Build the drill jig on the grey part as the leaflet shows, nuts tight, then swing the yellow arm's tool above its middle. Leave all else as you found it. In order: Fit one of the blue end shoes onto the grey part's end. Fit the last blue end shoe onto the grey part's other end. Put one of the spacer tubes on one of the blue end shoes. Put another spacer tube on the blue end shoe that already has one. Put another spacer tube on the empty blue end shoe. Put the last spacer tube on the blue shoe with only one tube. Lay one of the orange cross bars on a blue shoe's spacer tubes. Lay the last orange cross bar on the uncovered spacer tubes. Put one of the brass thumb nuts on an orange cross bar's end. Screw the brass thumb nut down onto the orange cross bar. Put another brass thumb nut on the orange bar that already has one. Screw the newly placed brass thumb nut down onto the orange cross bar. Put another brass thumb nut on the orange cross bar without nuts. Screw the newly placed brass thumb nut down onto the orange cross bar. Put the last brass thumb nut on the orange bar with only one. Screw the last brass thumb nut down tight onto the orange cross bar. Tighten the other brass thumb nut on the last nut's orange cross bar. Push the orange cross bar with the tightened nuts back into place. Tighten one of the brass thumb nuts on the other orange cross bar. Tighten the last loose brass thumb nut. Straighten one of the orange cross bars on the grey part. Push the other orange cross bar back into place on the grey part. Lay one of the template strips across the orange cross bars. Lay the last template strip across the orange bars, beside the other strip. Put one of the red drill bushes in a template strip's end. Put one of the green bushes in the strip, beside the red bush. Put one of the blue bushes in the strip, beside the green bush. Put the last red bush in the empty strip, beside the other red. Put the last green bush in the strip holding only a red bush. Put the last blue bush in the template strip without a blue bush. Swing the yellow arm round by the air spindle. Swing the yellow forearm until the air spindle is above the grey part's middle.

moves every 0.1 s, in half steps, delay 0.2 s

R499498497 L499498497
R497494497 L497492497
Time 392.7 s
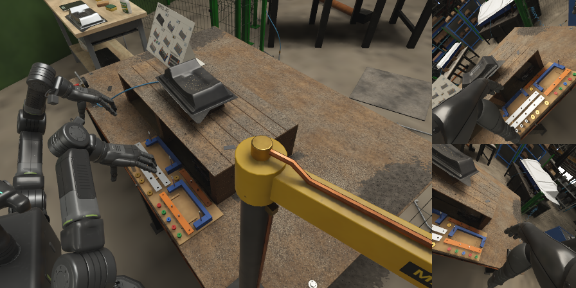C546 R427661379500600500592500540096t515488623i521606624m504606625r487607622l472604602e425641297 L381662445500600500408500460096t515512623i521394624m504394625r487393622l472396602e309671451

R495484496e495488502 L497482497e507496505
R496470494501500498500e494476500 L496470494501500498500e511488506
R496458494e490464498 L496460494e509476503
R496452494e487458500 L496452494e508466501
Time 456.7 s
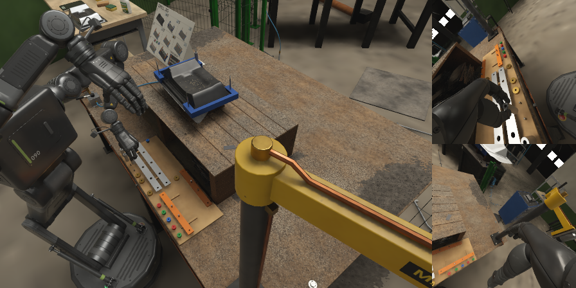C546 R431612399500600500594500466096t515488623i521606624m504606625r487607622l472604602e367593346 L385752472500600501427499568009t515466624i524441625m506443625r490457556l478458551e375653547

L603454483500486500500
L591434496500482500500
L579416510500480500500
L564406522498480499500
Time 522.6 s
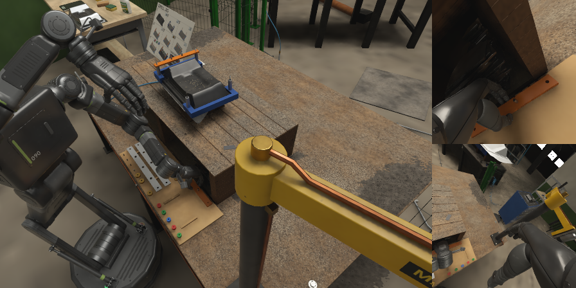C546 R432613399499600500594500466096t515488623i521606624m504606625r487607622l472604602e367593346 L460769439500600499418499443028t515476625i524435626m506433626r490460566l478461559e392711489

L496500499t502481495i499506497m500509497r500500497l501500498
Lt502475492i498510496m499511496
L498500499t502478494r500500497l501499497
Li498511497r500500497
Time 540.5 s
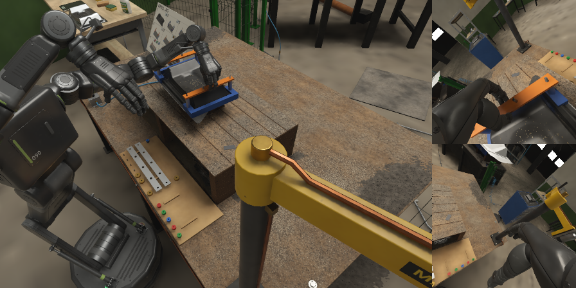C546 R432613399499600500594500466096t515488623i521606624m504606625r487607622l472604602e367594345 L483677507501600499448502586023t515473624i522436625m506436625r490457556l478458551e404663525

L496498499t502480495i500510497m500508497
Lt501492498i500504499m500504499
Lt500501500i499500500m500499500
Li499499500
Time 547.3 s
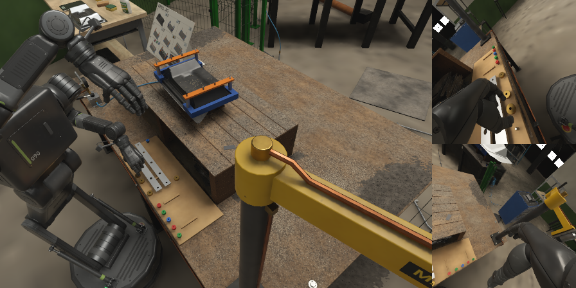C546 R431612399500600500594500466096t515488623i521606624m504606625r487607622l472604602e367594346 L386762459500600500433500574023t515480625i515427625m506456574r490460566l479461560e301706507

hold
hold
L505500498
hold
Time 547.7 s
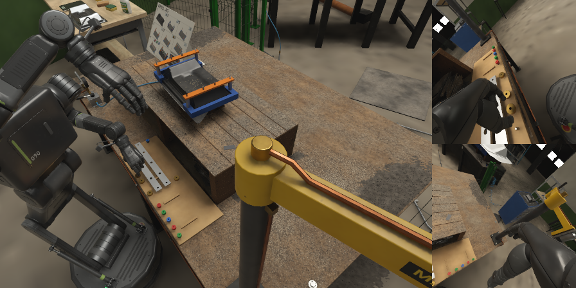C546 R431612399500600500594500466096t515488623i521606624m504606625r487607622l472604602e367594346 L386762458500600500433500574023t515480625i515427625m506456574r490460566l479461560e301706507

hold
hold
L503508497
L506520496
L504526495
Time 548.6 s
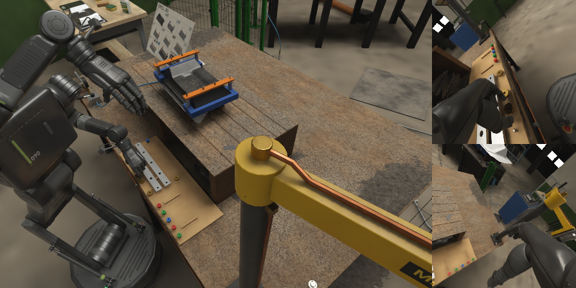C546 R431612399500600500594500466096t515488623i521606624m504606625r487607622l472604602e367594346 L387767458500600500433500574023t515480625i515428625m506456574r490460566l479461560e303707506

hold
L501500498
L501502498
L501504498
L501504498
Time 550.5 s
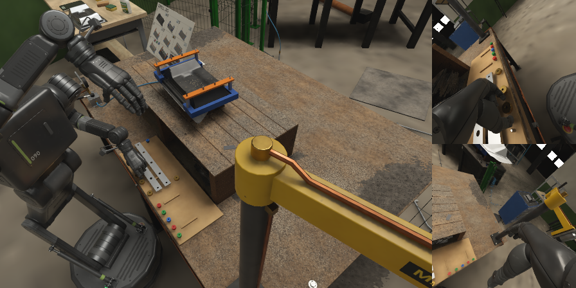C546 R431612399500600500594500466096t515488623i521606624m504606625r487607622l472604602e367594346 L387769458500600500433500574024t515480625i515426625m506456574r490460566l479461560e303707506

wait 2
L501498498
hold
Lt500494500i500505500
hold
Lt500495500i500505500
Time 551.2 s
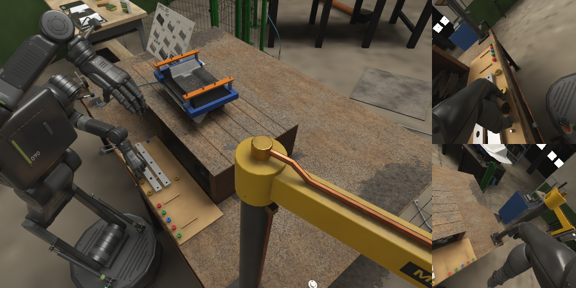C546 R431612399500600500594500466096t515488623i521606624m504606625r487607622l472604602e367594346 L387769458500600500433500575023t515480625i515427625m506456574r490460566l479461560e303707507

Lt500495500i500505500
Lt500495500i500505500
Lt500495500i500505500
Lt500497499i500503499
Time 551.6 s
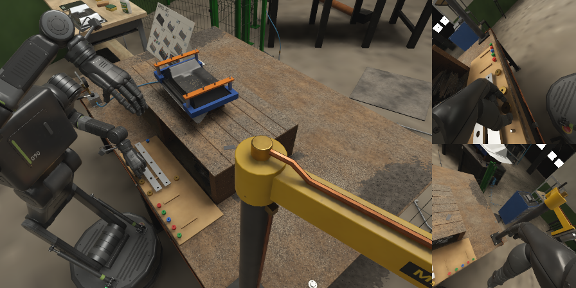C546 R431612399500600500594500466096t515488623i521606624m504606625r487607622l472604602e367594346 L387769458500600500433500575013t515473625i515433626m506456574r490460566l479461560e303707507

Lt501493498i501507498m500500498r500500498l500500498
Lt501489497i502511497m500500497r500500497l501500497
Lt501488497m500500497r500500497
Lt501488497i501511497m500500497r500500497l501499497
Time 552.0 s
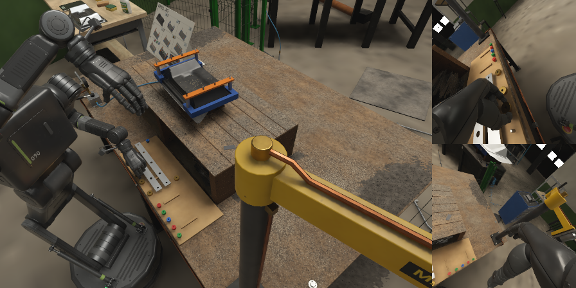C546 R431612399500600500594500466096t515488623i521606624m504606625r487607622l472604602e367594346 L387769458500600500433500575012t515472624i515435625m506456573r490460565l479461558e303707507

Li501511497m500500497r500500497
Lm500500497r500500497l500500498
Lm500500497r500500497l500500498
hold
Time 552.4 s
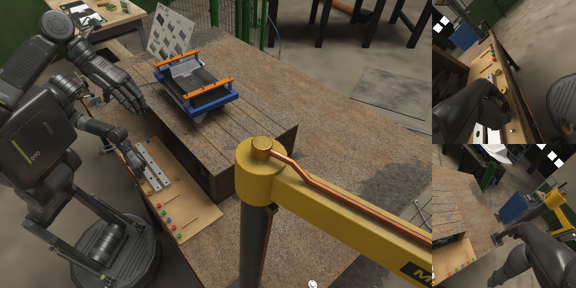C546 R431612399500600500594500466096t515488623i521606624m504606625r487607622l472604602e367594346 L387769458500600500433500575011t515471624i515435625m506456569r490460561l479460555e303707507

Lm500500497r500499497l500499498
L501492498
L501484498m500500497l500499498
L501476498
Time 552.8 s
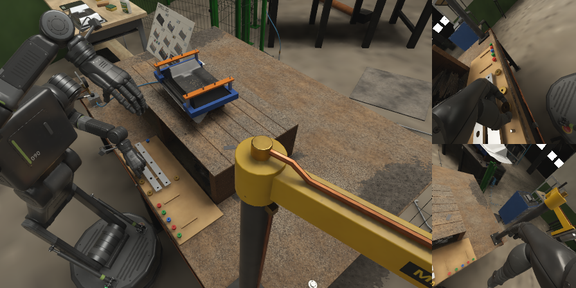C546 R431612399500600500594500466096t515488623i521606624m504606625r487607622l472604602e367594346 L387768458500600500433500575011t515471624i516435625m506456565r490459557l479459552e303707507

L503472499t502488497m500499498r500499499l500499499
L511458504
L524444509
L544430519499498502500r499498499
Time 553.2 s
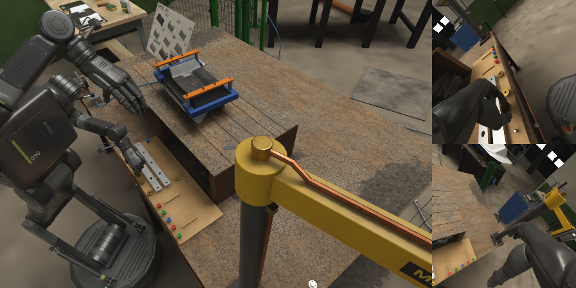C546 R431612399500600500594500466096t515488623i521606624m504606625r487607622l472604602e367594346 L388762458500600500433500575011t515471624i516435625m506455562r490459556l478458551e303707508

L562422529499496502500e563518530
L574416536500494500500
L573416538502492501500
L570414537502488501500
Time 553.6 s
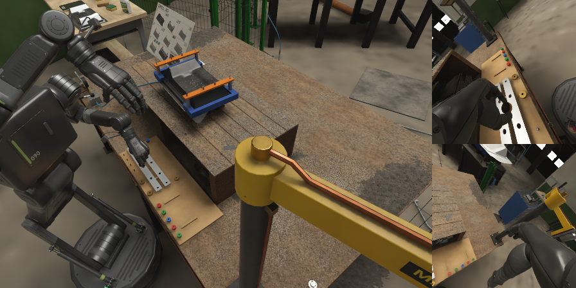C546 R431612399500600500594500466096t515488623i521606624m504606625r487607622l472604602e367594346 L399748464500600500432500573011t515471624i516435625m506455562r490457556l478458551e314709514

L568412536500486500500
L561410536500484500500
L557404536500482500500e588498527
L552400532500480500500e591492525
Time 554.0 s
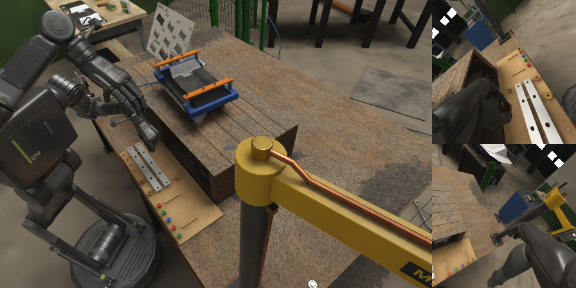C546 R431613399500600500594500466096t515488623i521606624m504606625r487607622l472604602e367594346 L412730472500600500425500566011t515471624i516435625m506455562r490457556l478458551e332710521

L546400530502478501500e592482528
L546398532502476501500
L541398532500474500500
L541396534500474500500e584438544
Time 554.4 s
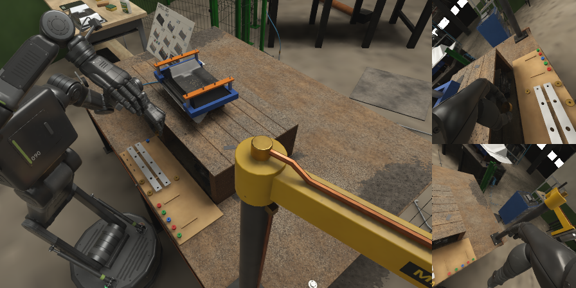C546 R431612399500600500594500466096t515488623i521606624m504606625r487607622l472604602e367594346 L422710479500600500416500554011t515471624i516435625m506455562r490457556l478458551e351707526

L539398534500472500500e573416555
L542398537502470501500e563400560
L544398538500468500500e552390556
L547404541501468498500
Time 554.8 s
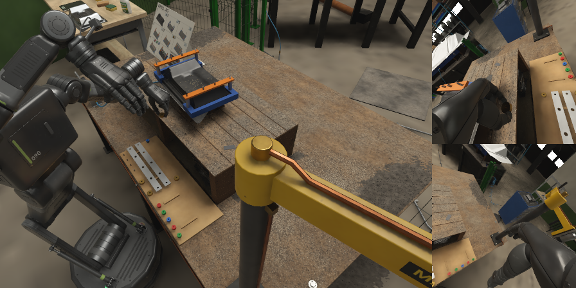C546 R431613399500600500594500466096t515488623i521606624m504606625r487607622l472604602e367594346 L431689486499600500407499536011t515471624i516435625m506455562r490457556l478458551e367691536

L552408545501466498500
L560420552500464500500
L568432559500462500500
L573450568501462498500
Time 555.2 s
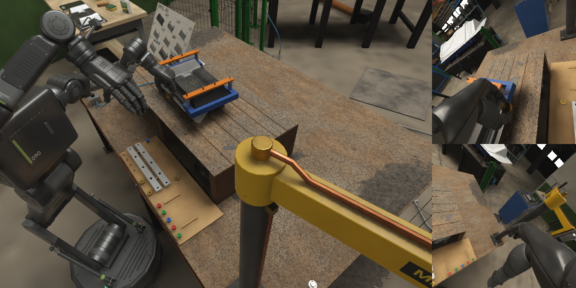C546 R431613399500600500594500466096t515488623i521606624m504606625r487607622l472604602e367594346 L442671496499600500401500513011t515471624i516435625m506455562r490457556l478458551e375671543

L575466573503464499500
L576482582503462499500
L570492586501464498500
L562502591501464498500
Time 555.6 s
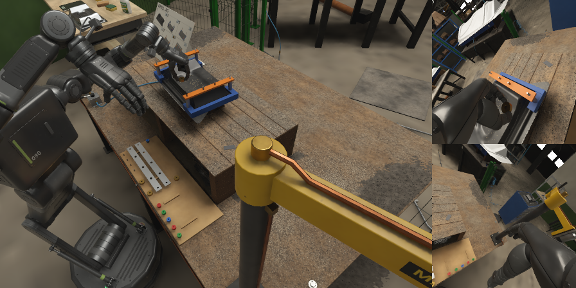C546 R431613399500600500594500466096t515488623i521606624m504606625r487607622l472604602e367594346 L457664511499600500401499486011t515471624i516435625m506455562r490457556l478458551e377654546

L553506599503464499500
L542508605503462499500
L530506607501462498500
L517502609501462498500
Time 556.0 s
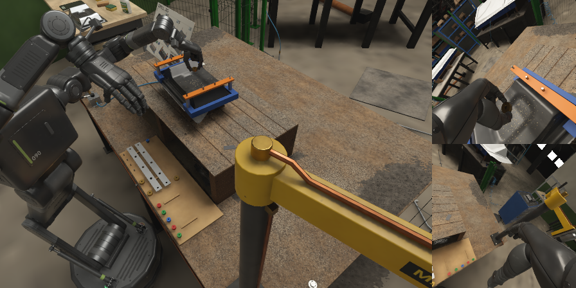C546 R431613399500600500594500466096t515488623i521606624m504606625r487607622l472604602e367594346 L469664531499600500408499461011t515471624i516435625m506455562r490457556l478458551e377646546

L505500613503460499500
L496496614503460499500
L490494614502462501500
L483494613502462501500
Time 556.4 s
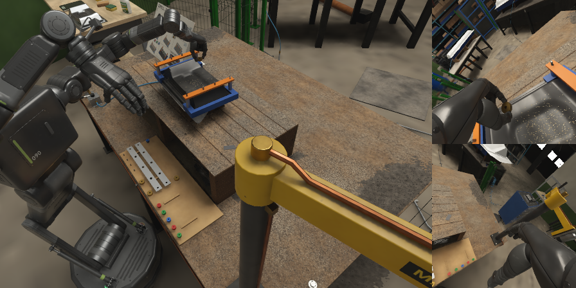C546 R431613399500600500594500466096t515488623i521606624m504606625r487607622l472604602e367594346 L471664554500600500422500438011t515471624i516435625m506455562r490457556l478458551e377643546

L478494609502462501500
L472498609502462501500
L471500607502464501500
L476512583502472501500
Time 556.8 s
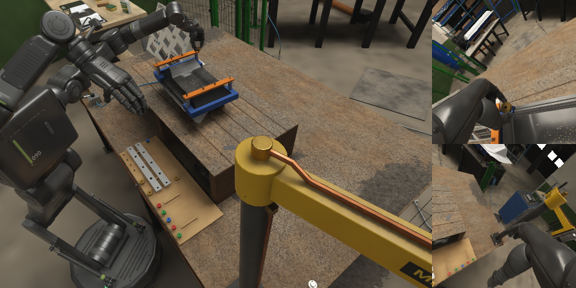C546 R431613399500600500594500466096t515488623i521606624m504606625r487607622l472604602e367594346 L468663577500600499441499419011t515471624i516435625m506455562r490457556l478458551e378637545

L482518555503480499500
L488516526
Lt503492498i501508498
L497498497502500501500t502494499i500506499m500500501r500500501
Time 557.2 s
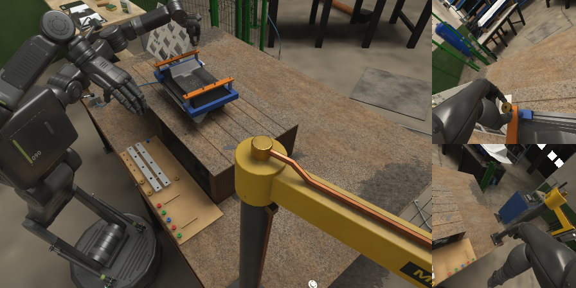C546 R431613399500600500594500466096t515488623i521606624m504606625r487607622l472604602e367594345 L464666591500600500454500411011t515471624i516435625m506455562r490457556l478458551e379635544

Lm500501502l501501501
Lr500501502
L496500499t501495499i501506499m500500503l501501502
L494504498t500495499r500501502
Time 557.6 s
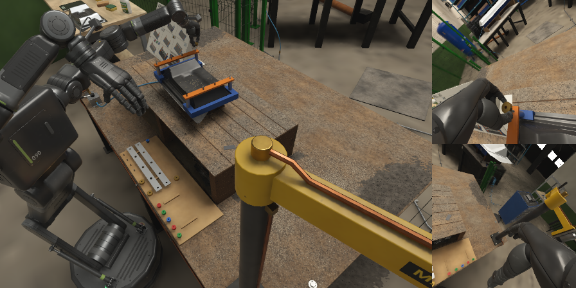C546 R431613399500600500594500466096t515488623i521606624m504606625r487607622l472604602e367594345 L464667591500600500454500411012t516472625i515435626m506456564r490457557l479459552e379635544

L493508497i501506498m500500502
L493510495l500500501
L495510496
L495510496
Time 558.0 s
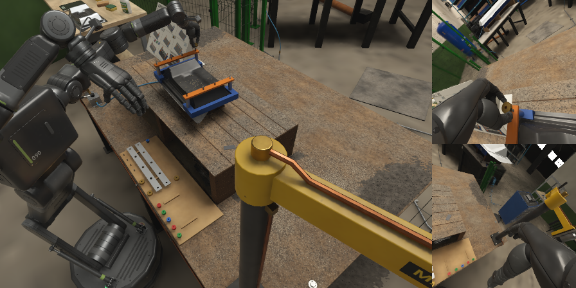C546 R431613399499600500594500466096t515488623i521606624m504606625r487607622l472604602e367594346 L464668591500600500454500411012t516472625i515435625m507456566r490458559l479459553e378638545

L494510498
L497510497
L497508497
L497510497
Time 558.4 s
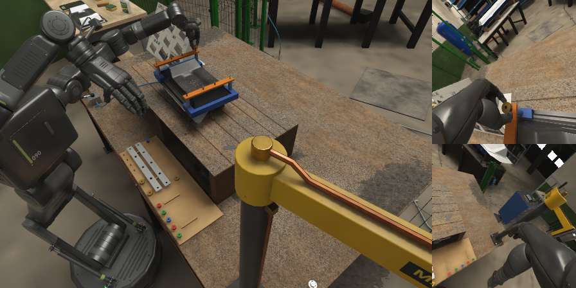C546 R431613399500600500594500466096t515488623i521606624m504606625r487607622l472604602e367594345 L463671591500600500454500411012t516472625i515435625m507456566r490458559l478459554e378640545

L497506497
hold
hold
hold
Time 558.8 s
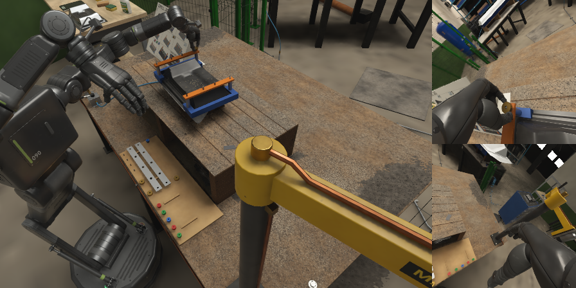C546 R431613399499600500594500466096t515488623i521606624m504606625r487607622l472604602e367594345 L464673591500600500454500411012t516472625i515435625m507456566r490458559l478459554e378642546

hold
L494498498
L493496497
hold
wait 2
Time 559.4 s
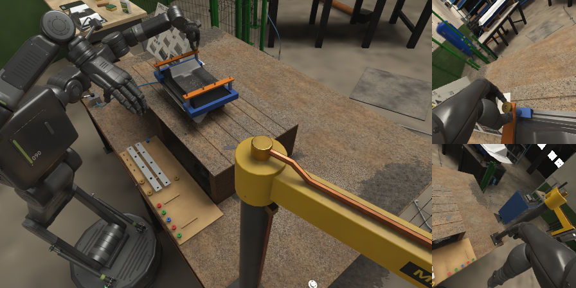C546 R431613399499600500594500466096t515488623i521606624m504606625r487607622l472604602e367594345 L463673591500600500454500411012t516472625i515435625m507456566r490458559l478459554e378643546

Lt500496499i500504499m500500501r500500501l500500501
Lt500503500i500497500m500500502r500500502l500500502
Lt500505500i500495500m500500503r500500502
Lm500500503r500501502l501500502
L494498498t501502500i499498500r500501502
Lt502501500m500500502r500500502l500501502
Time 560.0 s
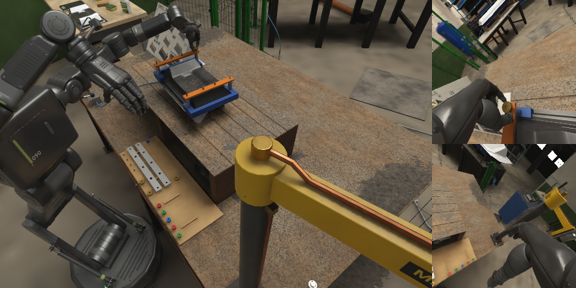C546 R431613399500600500594500466096t515488623i521606624m504606625r487607622l472604602e367594345 L463673591500600500454500411018t516476625i515430625m507456569r490459561l478459556e378643546

Lr500500502
Lt501497500i500503500m500500502
Lt500493499i501507499r500500501
Lt500490499i501510499r500500501l501500501
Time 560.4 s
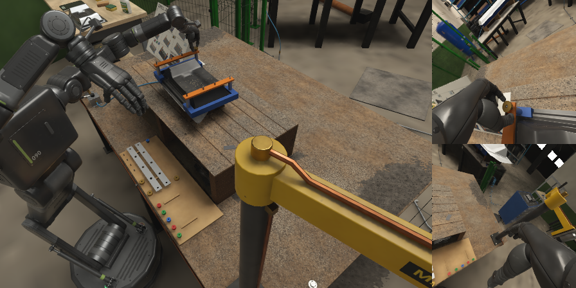C546 R431613399499600500594500466096t515488623i521606624m504606625r487607622l472604602e367594346 L463673591500600500454500411018t518476625i514430625m507456571r490459564l478460558e378644546

Lt498492499i501508499
Lt497494499m500499501
Lt496494499i502507499
L497498497t495494499i504507498r500500501
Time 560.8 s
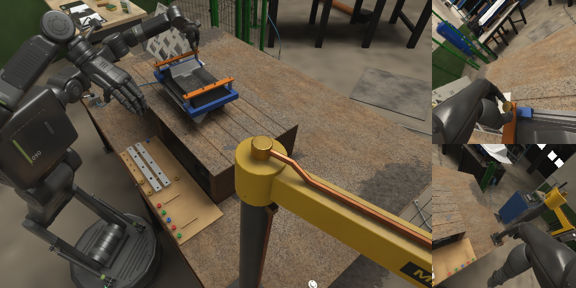C546 R431613399500600500594500466096t515488623i521606624m504606625r487607622l472604602e367594346 L463673591500600500454500411011t517471625i515434625m507456572r490459565l479460559e378644546

Lt494493499i506508498
Lt493492499i506509498
Lt494491499i506509498
Lt495491499i504510498
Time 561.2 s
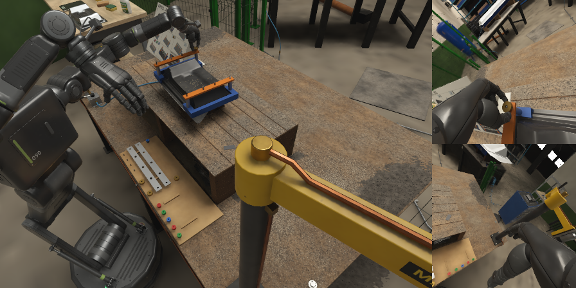C546 R431613399499600500594500466096t515488623i521606624m504606625r487607622l472604602e367594346 L463673591500600500454500411009t510470625i522435626m507455573r490459566l479460559e378643546

Lt497491499i502510498
Lt496498500i503503500
Lt495501500i504500500l500500501
Lt495503500i504499500
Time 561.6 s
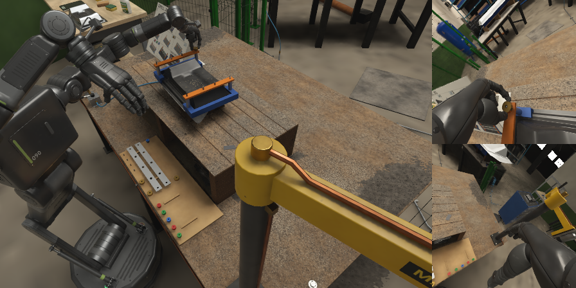C546 R431613399499600500594500466096t515488623i521606624m504606625r487607622l472604602e367594345 L463673591500600500454500411003t503465625i529439626m507455573r490459566l479460559e378643546

Lt499505500i500496500m500500501
Lt506508500i493493500
Lt514508500i486492500
Lt516506500i485495500
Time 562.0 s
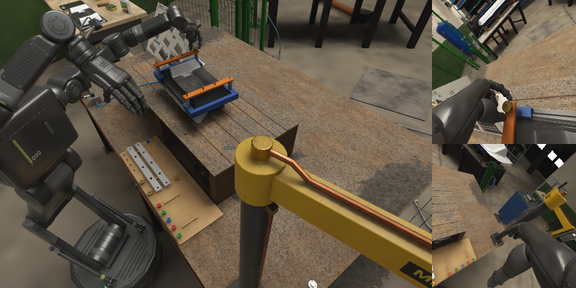C546 R431613399500600500594500466096t515488623i521606624m504606625r487607622l472604602e367594345 L463673591500600500454500411010t501470625i529435626m507455574r490459566l479460560e378644546

Lt512501499i491500499
Lt506496499i497505499
Lt501492499i500508499
Lt500491499i501509499
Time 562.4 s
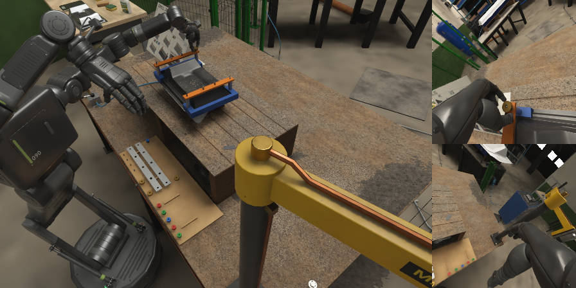C546 R431613399500600500594500466096t515488623i521606624m504606625r487607622l472604602e367594346 L463673591500600500454500411015t518474624i515432625m507455574r490459566l479460560e378644546

Lt498494499
Lt497495499
Lt496494499i503507498
Lt494494499i505507498
Lt493493499i506508498
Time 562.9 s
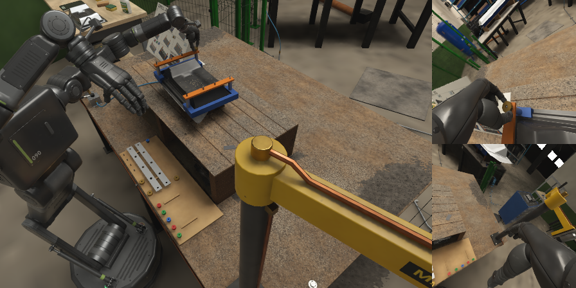C546 R431613399499600500594500466096t515488623i521606624m504606625r487607622l472604602e367594345 L463673591500600500454500411011t516471625i516435625m507455574r490459566l479460560e378643546

Lt493492499i506509498
Lt494491499i504510498
Lt496491499i503510498
Lt498491499i501510498
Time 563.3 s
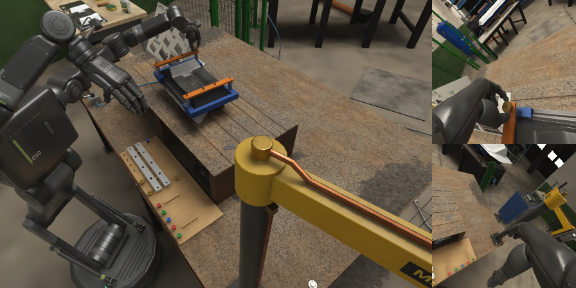C546 R431613399499600500594500466096t515488623i521606624m504606625r487607622l472604602e367594345 L463673591500600500454500411008t508468625i525436625m507455574r490459566l479460560e378643546

Lt495500500i503502500
Lt494503500i504499500
Lt497505500i503497500
Lt504507500i497494500
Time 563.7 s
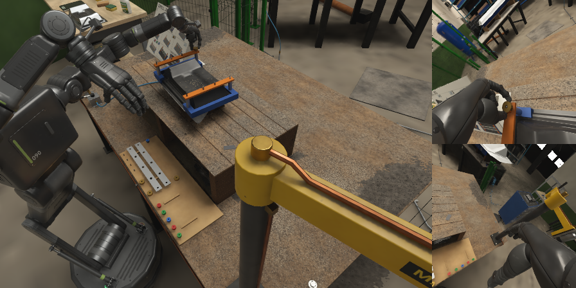C546 R431613399499600500594500466096t515488623i521606624m504606625r487607622l472604602e367594345 L463673591500600500454500411003t501465625i530439625m507455574r490459566l479460560e378643546

Lt512508500i489492500
Lt516507500i484494500
Lt514503500i488498500
Lt507498499i494503499
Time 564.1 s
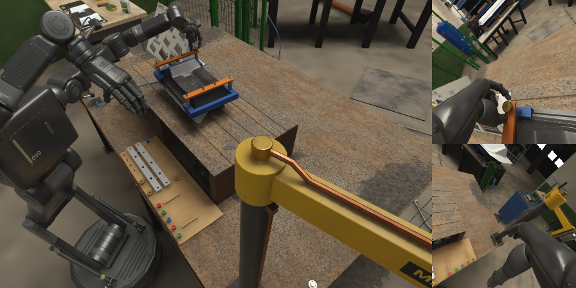C546 R431613399500600500594500466096t515488623i521606624m504606625r487607622l472604602e367594345 L463673591500600500454500411015t507474625i524432626m507455574r490459566l479460560e378644546

Lt502493499i499507499
Lt500491499i500509499
Lt499493499i501508499
Lt498495499
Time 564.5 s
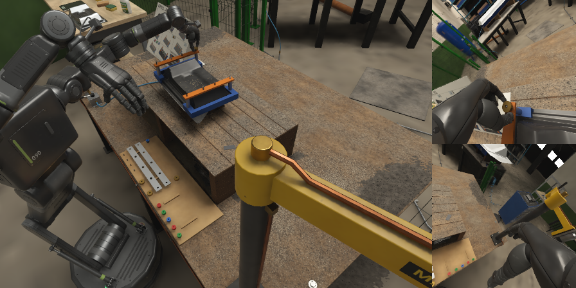C546 R431613399500600500594500466096t515488623i521606624m504606625r487607622l472604602e367594346 L463673591500600500454500411012t517471624i515434625m507455574r490459566l479460560e378644546

Lt497495499i503507499
Lt495494499i505507498
Lt494493499i506508498
Lt493492499i506509498
Lt494491499i505510498
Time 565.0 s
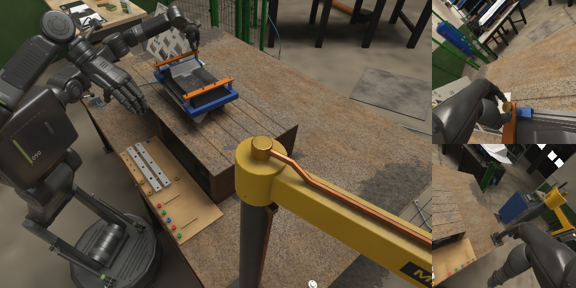C546 R431613399500600500594500466096t515488623i521606624m504606625r487607622l472604602e367594345 L463673591500600500454500411011t513470625i519435626m507455574r490459566l479460560e378643546

Lt495491499i503510498
Lt497491499i501510498
Lt496499500i503503500
Lt495502500i504500500
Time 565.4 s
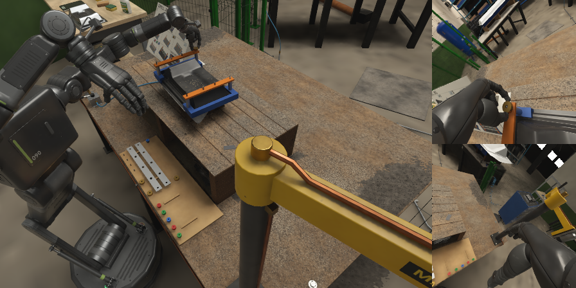C546 R431613399499600500594500466096t515488623i521606624m504606625r487607622l472604602e367594345 L463673591500600500454500411005t504466625i528438625m507455574r490459566l479460560e378643546

Lt495503500i503498500
Lt500506500i499496500
Lt508508500i492493500
Lt516508500i486493500
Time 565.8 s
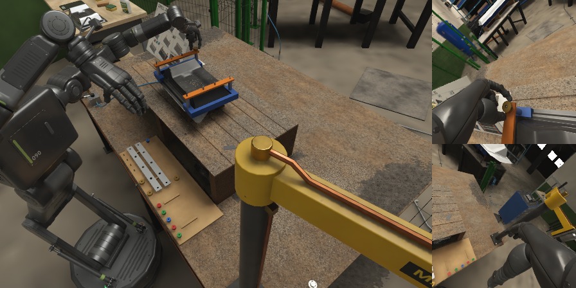C546 R431613399500600500594500466096t515488623i521606624m504606625r487607622l472604602e367594345 L463673591500600500454500411006t498468625i532438626m507455574r490459566l479460560e378644546

Lt516505500i486495500
Lt510500499i491500499
Lt504495499i497505499
Lt501492499i501509499
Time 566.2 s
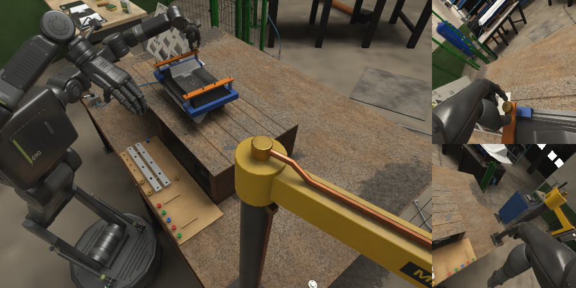C546 R431613399500600500594500466096t515488623i521606624m504606625r487607622l472604602e367594346 L463673591500600500454500411018t516476625i516430626m507455574r490459566l479460560e378644546

Lt499492499i502509499
Lt498494499i501507499
Lt497495499i502507498
Lt495494499i503507498
